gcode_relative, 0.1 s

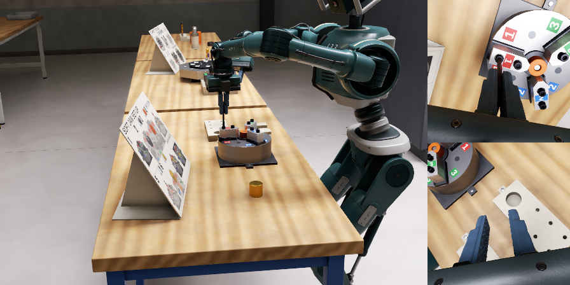R 402 -302 199, 31 55 -77, 86 -50 -1, 26. L 473 -17 176, 0 0 -100, -100 -9 0, 6. Base. Camera 672 1836 692, -8 -94 -32, -100 9 -2

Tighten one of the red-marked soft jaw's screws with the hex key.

T2 G91 G1 X-0.5 Y-0.5 Z0.0 A-0.1 B-0.1 C-4.4 S0.0
